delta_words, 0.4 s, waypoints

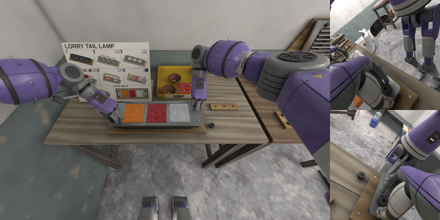R 156 455 358, -2 100 0, -7 0 -100, 32, tips 15 23 124, 24 70 125, 6 71 125, -10 40 66. L -238 456 278, -1 100 0, -93 0 36, 33, tips 15 -23 125, 23 -70 125, 6 -71 125, -10 -40 66. Base. Head 0 54. Camera 515, 0 81 58, 100 0 0

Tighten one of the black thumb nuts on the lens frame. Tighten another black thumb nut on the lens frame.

R right 1 away 1 tipaway 1 ccw 45 tipright 1 open 1t500500500i500500500m500501500r500500500 L up 1 ccw 44 open 1t500501500i500500500m500500500r500500499 B500500500 E500499
